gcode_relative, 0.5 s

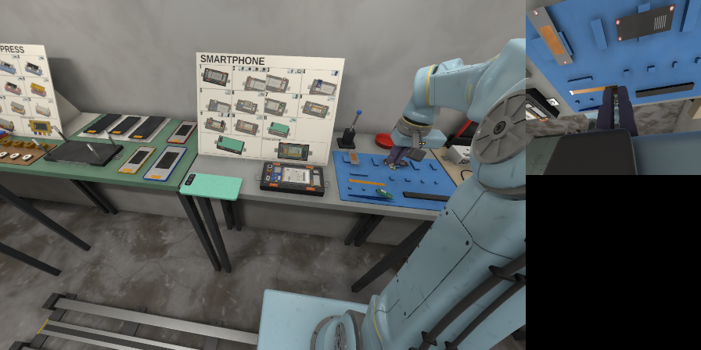R 469 -99 74, 0 0 -100, 0 -100 0, 6. Base. Head 8 46. Camera 19 196 427, 69 10 -72, 14 -99 0

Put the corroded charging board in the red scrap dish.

G91 G1 X116.7 Y-41.9 Z0.5 A0.0 B0.0 C0.0 S0.0
